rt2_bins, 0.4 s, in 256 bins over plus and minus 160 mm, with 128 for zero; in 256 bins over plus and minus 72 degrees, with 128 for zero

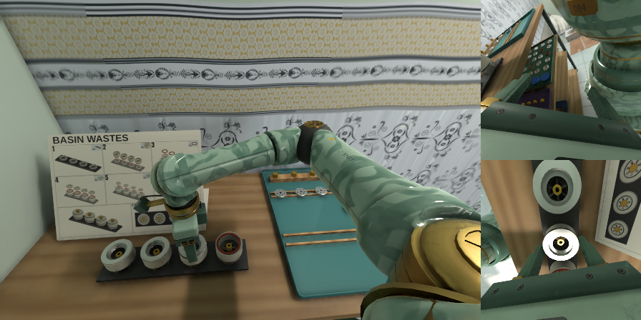R 466 -173 70, 0 0 -100, 88 -47 0, 65. L 272 37 -18, -35 -82 -45, -53 57 -63, 110. Base. Head -43 33. Camera 170 -61 504, 61 -57 -54, -68 -73 0

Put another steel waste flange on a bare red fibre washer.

0 128 128 128 128 128 128 69 128 128 128 128 128 128 0 128 128 128 128 128
